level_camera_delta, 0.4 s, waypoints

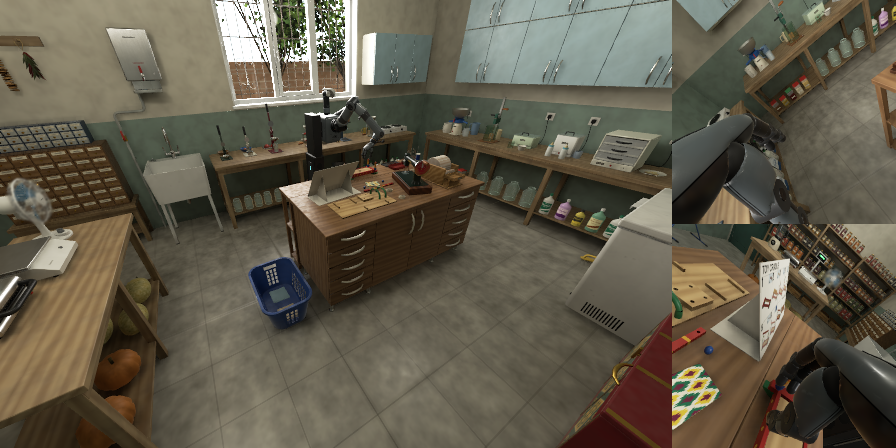R 268 683 2217, -7 100 -4, -87 -8 -49, 31, tips 17 23 123, 26 71 125, 6 71 124, -13 40 66. L 304 486 3070, 0 100 0, -86 0 -50, 96, tips 17 13 122, 29 -106 123, 6 -107 125, -18 -107 121. Base. Camera 895, -1 53 85, 100 2 0

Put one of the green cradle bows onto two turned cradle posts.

R519542357490497480501t500500500i500500500m500500500r500500500 L498499499500500500500 B500500500
